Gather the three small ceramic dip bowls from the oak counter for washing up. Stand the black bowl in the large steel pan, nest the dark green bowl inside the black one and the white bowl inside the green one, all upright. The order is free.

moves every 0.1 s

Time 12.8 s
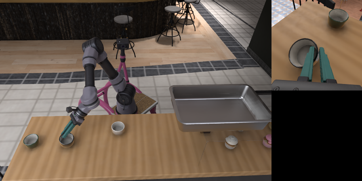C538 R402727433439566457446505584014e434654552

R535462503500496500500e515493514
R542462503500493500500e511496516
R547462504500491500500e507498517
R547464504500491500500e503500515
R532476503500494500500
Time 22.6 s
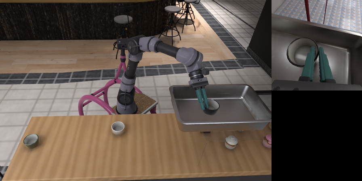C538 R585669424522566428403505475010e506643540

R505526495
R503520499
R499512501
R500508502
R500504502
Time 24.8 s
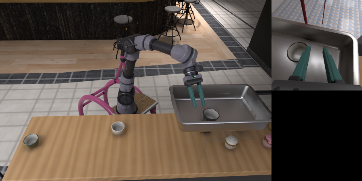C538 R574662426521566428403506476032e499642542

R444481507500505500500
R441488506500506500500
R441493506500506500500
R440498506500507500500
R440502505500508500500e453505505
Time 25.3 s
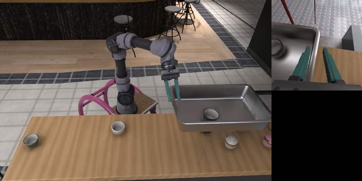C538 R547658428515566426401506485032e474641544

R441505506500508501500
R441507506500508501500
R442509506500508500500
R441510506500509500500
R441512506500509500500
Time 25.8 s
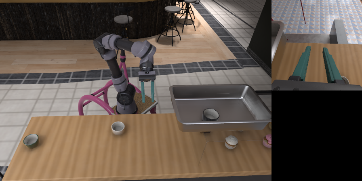C538 R514663431503566425400506501032e453646550

R442513506500509501500e471511516
R442514506500509501500
R443514506500509501500
R443515507501510500500
R443515506500510500500
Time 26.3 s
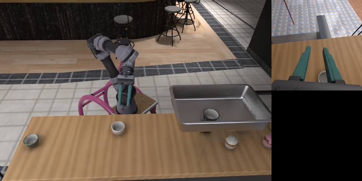C538 R484671434491566425402506517032e440651560

R442516506500510500500e482511518
R442516506500510501500e483511517
R443516506500510501500
R443516506500510500500
R443516505500509500500
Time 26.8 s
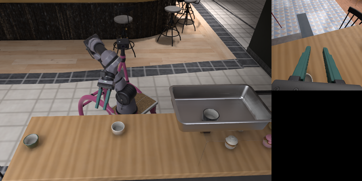C538 R454680436478565428406506534032e432657569

R443517505500509500500
R444517505500509501500e493507512
R443517505500510501500e493507510
R443517505500510500500
R443517505500509500500
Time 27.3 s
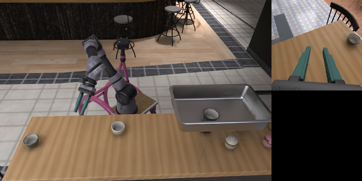C538 R425689438467566432413506548032e428660575

R443517505500509500500
R444517504500509501500e494505502
R444516503500509501500
R444517503499508500500
R444517503499508500500
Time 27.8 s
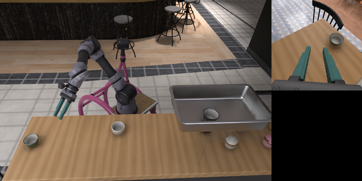C538 R396699439457565438421506561032e424663576

R445518502500508501500e488507494
R445519501500507501500
R445520501500507500500
R447522500500506500500
R449524498500506501500
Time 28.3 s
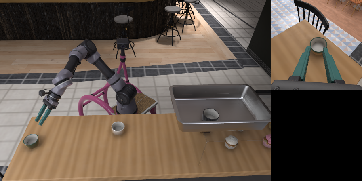C538 R368710439450566444428505570032e417667571

R455527498499505501500
R465527497e480516490
R477523497500501500500e483515492
R488516497e489510494
R496507499
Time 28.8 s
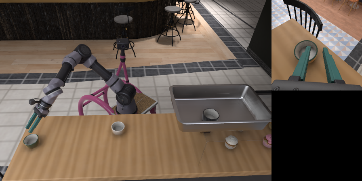C538 R354722437448565445431505572032e409674567

hold
R501499501
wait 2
R499502499
R498506496
R496513494
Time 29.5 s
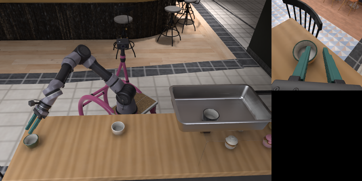C538 R353724436448565445431505572032e408675565

R495517493499501501500
R494518495
R496515496
R497512499
R499509499
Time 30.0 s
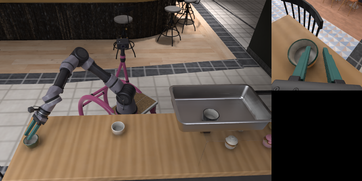C538 R351732433446564445432505573032e405677562

R500505500
hold
hold
R501499502500500500468
hold
R500498501
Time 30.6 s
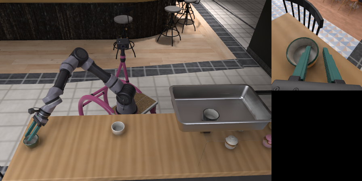C538 R351734432446564445432505573032e404678562

R500498501
hold
hold
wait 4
R501499501
R502499501
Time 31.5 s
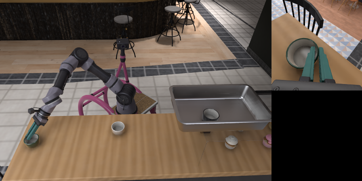C538 R351734432446564445432505573009e404678562

hold
hold
hold
R502492501
R505484501e503497502
R514474502
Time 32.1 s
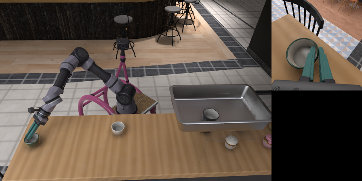C538 R351732432447565445432505573009e405677562

R525468503
R537464503500498500500
R544464503500496500500
R548466503500495499500e519485511
R551468503500494499500e517487511
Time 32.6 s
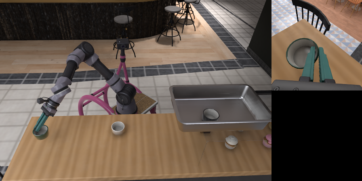C538 R370715433449565443428505570009e415668566

R551470503500494500500e517489511
R553472503500494500500e516489510
R553473503500493500500
R553473503500493500500
R554473503499492500500
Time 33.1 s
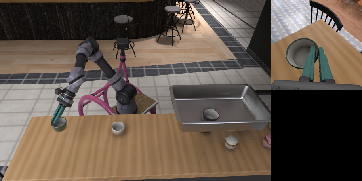C538 R396701434456565438421504561009e424662571

R555474503499492500500e508496506
R554475504500492499500e505498504
R554475503500492499500e505497501
R554475503500491500500e506496499
R554475503500491500500e506496498
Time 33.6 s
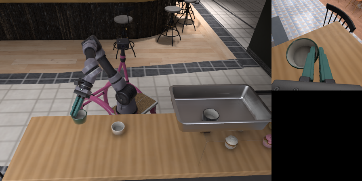C538 R424688435465564432413505549009e428660573

R555475503500491500500e506495496
R555476503500491500500e506495494
R556476503500491500500
R555477504500491499500
R556477504500491499500
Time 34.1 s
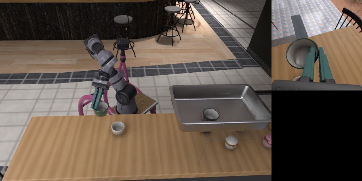C538 R452677435476565428406504535009e432657569

R556477504499491500500
R557478503500491500500e510492486
R555478504500491500500e510492484
R556479504500491500500
R557479505499491500500
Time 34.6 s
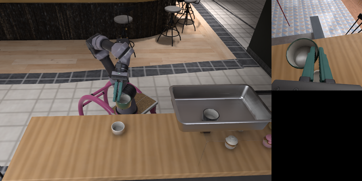C538 R478667436487565425402504521009e438652562

R557481504499492500500
R557482504500492499500
R558483504500492499500
R557483505500492500500
R558485505500492500500
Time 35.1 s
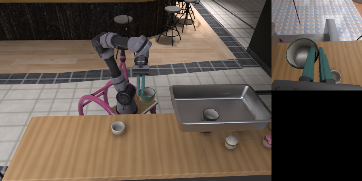C538 R510657438498565424400504506009e450647555

R558487504500493500500e527491484
R558489504499493500500
R558491504499493500500
R559495505499494499500
R558499505500495499500
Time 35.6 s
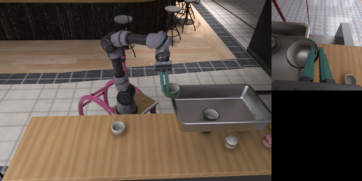C538 R537653439507565424400504495009e466642548

R553503505500496500500
R546506504500497500500
R533507503
R521505502
R509502502
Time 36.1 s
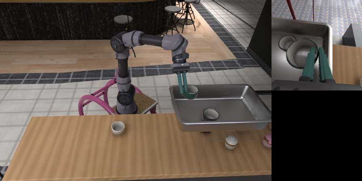C538 R561656440510565425401504490009e481641545

R503500502
hold
R500499502500499500500
hold
hold
